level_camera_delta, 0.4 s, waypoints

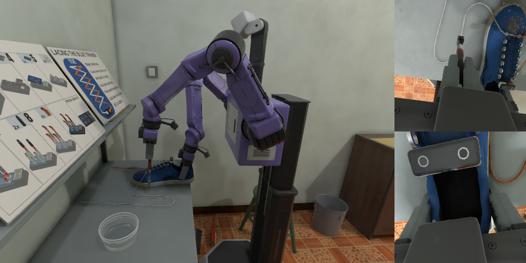R -64 523 929, -29 96 -3, -10 0 99, 72. L -184 358 769, -13 99 6, -11 -8 99, 9. Base. Camera 567, 1 31 95, 100 -2 0

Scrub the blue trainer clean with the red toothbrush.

R500508499500497498490 L516473377493502509491 B500500500
